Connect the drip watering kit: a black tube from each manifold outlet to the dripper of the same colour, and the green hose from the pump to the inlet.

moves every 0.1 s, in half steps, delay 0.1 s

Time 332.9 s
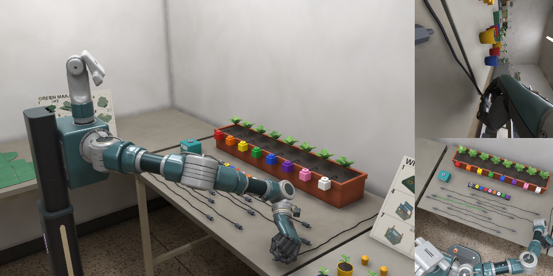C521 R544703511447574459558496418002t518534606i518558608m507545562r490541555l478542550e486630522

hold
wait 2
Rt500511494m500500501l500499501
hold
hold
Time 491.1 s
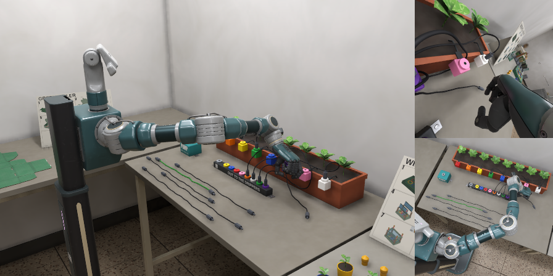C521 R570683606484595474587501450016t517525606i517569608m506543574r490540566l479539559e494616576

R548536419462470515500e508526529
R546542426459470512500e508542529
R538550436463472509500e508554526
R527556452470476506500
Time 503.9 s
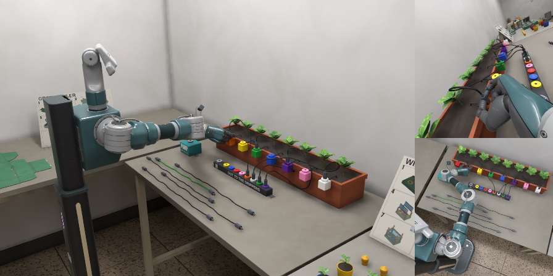C521 R523679730577541549555496417000t520538604i519559607m506545563r490543556l478542551e477641652

R496492498
hold
R496494501
hold
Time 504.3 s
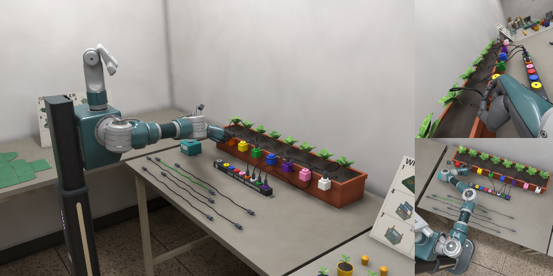C521 R523679730576542549556496417000t518537604i518559607m506545563r490543556l478542551e478639651

hold
Rt502512493i503486492
R496498501t501500500i500499500
R496498501t500499500i500501500
Rt500499500
Rt500498500i500501499
R496498498t500497501i500501499
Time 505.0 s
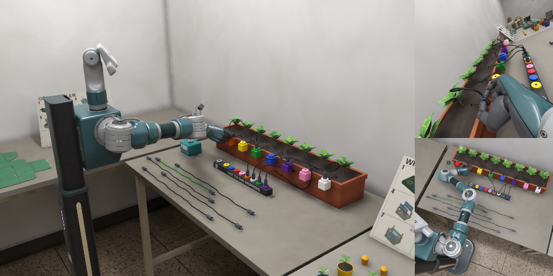C521 R522678730577541550556496417003t518535605i518561608m506545563r490543556l478542551e478639651

R488486494t499491501i499508499m500499504r500499504l500499503
R479472488497498502500t499491500i499509499m500499506e512474489
R469460480494492509500t499493500i499507500m500500506r500498507l501498506e520444483
R464454474489486515500i500502500m500500506l501499503
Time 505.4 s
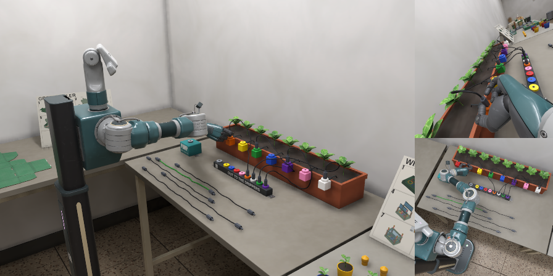C521 R520675729575543550557496418015t517526605i517569607m506544567r490542559l478541553e479637650

R463458472483478522500t500499501m500500505r500501503l500500502
R467470474478474525500m500499504r500500502l500500502
R473476480474472526500i500499500r500500502e516416464
R477480484473470524500m500500502r500499503
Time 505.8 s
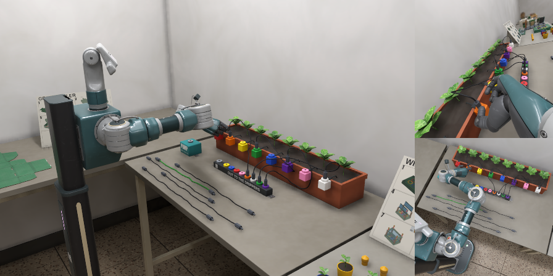C521 R512668724560559554569497428017t517524606i517570607m506544573r490541564l478540557e485626641

R482482488473472521500r500499501l500500502
R483492490473474521500r500499501e516488467
R490494492475478517500e511496478
R489496495480480514500
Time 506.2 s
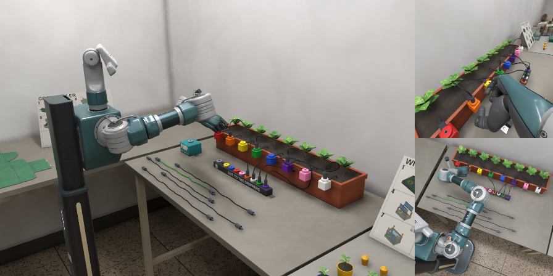C521 R508666721539577551582497443017t517524606i517569607m506544574r490540566l478540559e488614635

R492496499487486509500
R493498497491492504500
R496500498494496502500
hold
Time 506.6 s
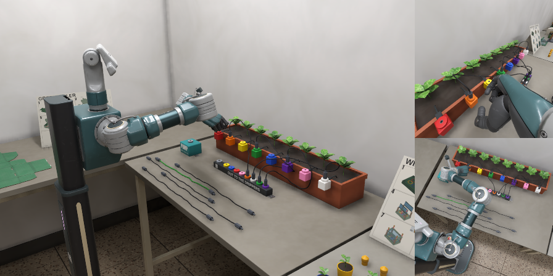C521 R507666720530583547587497450017t517524606i517569607m506544575r490540566l478540559e489613632

hold
B499501500
B497508500
B494522500
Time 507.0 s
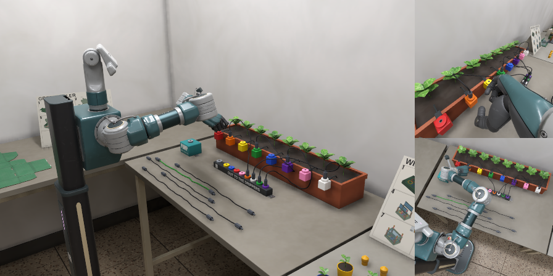C521 R507666720529583547587497451017t517524606i517569607m506544575r490540566l478540559e489613632

B490538500
B487552500
R492498506 B484559501
B484560500
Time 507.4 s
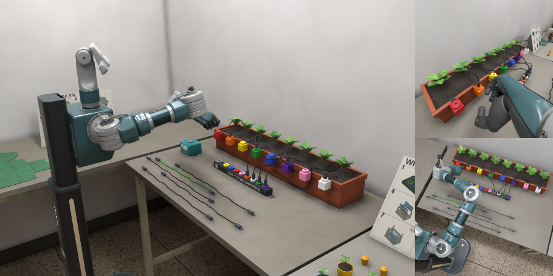C521 R494666731529583547587497451017t517525606i517569607m506544575r490540566l478540559e478613641

B485554500
B488545500
B492531500
B496515500
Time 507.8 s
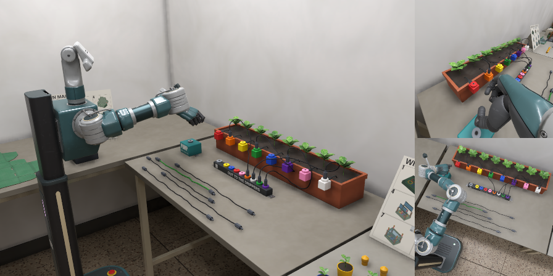C521 R477666746529583547587497451017t517524606i517569607m506544575r490540566l478540559e461613656

hold
hold
hold
hold
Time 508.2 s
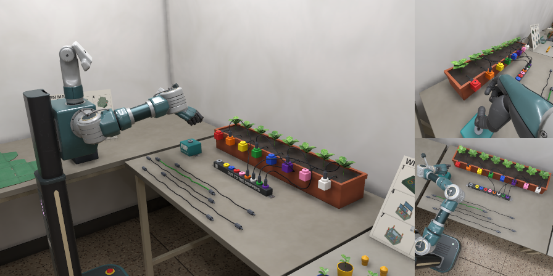C521 R477666746529583547587497451017t517525606i517569607m506544575r490540566l478540559e458613658

hold
hold
hold
hold
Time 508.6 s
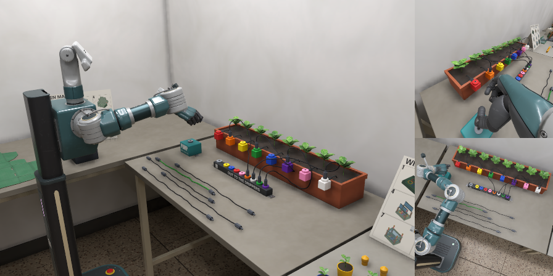C521 R476666747529583547587497451017t517524606i517569607m506544575r490540566l478540559e458613659

R503502483498498501500
R510504466494494502500
R521506443489490505500
R527508427483486507500
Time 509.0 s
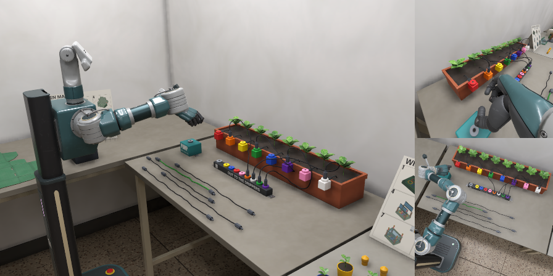C521 R478667743527585545588497453017t517524606i517569607m506544575r490540566l478540559e459612655

R533512411480482509500
R536514401477480509500
R538514397475480510500
R538514397474480508500
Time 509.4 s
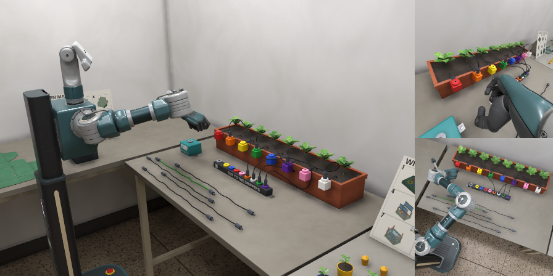C521 R484670724516592536594497465017t517524606i517569607m506544575r490540566l478540559e464611638

R539514399474480508500
R539514399475478506500
R539514399473478504500
R538514397473478504500
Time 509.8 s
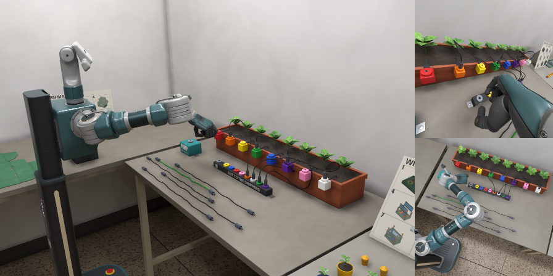C521 R492673702507598521598498480017t517524606i517569607m506544575r490540566l478540559e465611618

R538514397473480504500e487500419
R538514397474480501500
R537514400474480501500
R539514399473480500500
